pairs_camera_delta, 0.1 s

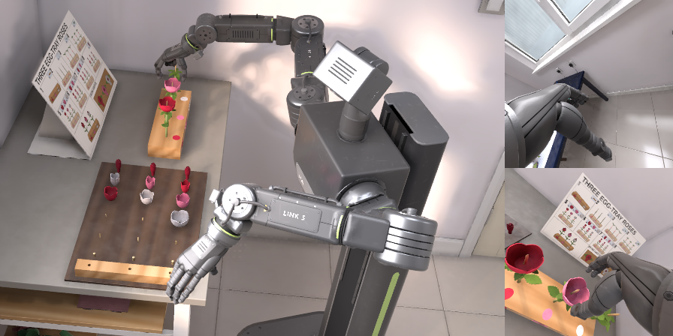R -247 -281 2143, -10 76 65, -99 -16 5, 60, tips 13 3 104, 20 75 105, 5 75 105, -9 34 55, -18 32 49. L -115 218 1346, -10 75 65, 80 -33 50, 81, tips 13 10 103, 18 -89 104, 3 -90 105, -11 -90 102, -24 -88 86. Base. Camera 1402, 10 -75 -65

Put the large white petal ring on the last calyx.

R: position x=+1 y=-9 z=-7 grip=+1 thumb thumb_x=+0 thumb_y=+0 thumb_z=+0 index index_x=+0 index_y=+0 index_z=+0 middle middle_x=+0 middle_y=+0 middle_z=+0 ring ring_x=+0 ring_y=-1 ring_z=+1 little little_x=+0 little_y=+0 little_z=+0 | L: position x=+0 y=+0 z=+0 | base forward=+0 left=+0 turn_left=+0.0
